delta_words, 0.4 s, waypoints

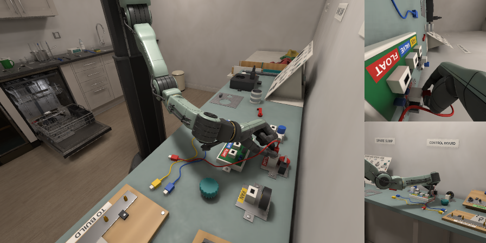R 275 407 397, 71 60 -37, 56 -16 81, 0, tips 8 46 144, 21 75 151, 8 54 75, -14 51 67. Base. Camera 459, -3 56 83, 100 6 0

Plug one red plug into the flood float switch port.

R down 20 near 5 tipaway 2t516532487i509456478m500499501r500499500 B500500500
